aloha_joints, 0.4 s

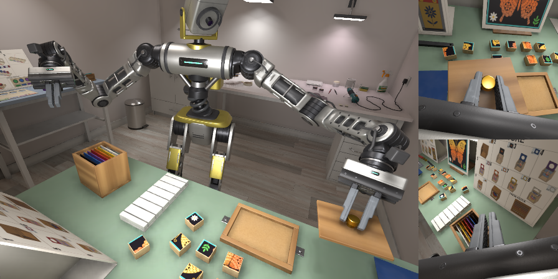R joints 22 46 16 114 -100 88 -19, 471 -311 280, 63 53 -57, 65 -76 0, 5. L joints 30 59 -6 65 -91 65 -49, 555 509 154, 69 -33 -65, -44 -90 0, 23. Torso joints 399. Base. Camera 943 281 501, -86 -21 -47, -26 97 5
[0.524, 1.023, -0.110, 1.143, -1.587, 1.138, -0.849, 0.21, 0.378, 0.805, 0.274, 1.985, -1.749, 1.530, -0.337, 0.04, 0.399, 0.000, 0.000, 0.000]

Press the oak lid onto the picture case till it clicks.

[0.385, 1.073, -0.082, 1.482, -1.639, 1.084, -0.566, 0.00, 0.378, 0.805, 0.275, 1.985, -1.748, 1.531, -0.336, 0.07, 0.398, 0.000, 0.000, 0.000]
